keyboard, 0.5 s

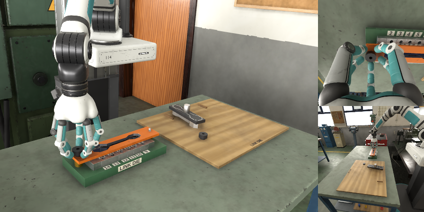R -185 380 644, 0 100 0, 99 0 -16, 39, tips 0 -28 147, 26 -9 147, 16 22 147, -16 22 147, -26 -9 146. Base. Camera 457, 2 36 93, 100 -6 0

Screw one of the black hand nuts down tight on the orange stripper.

> w1 q55
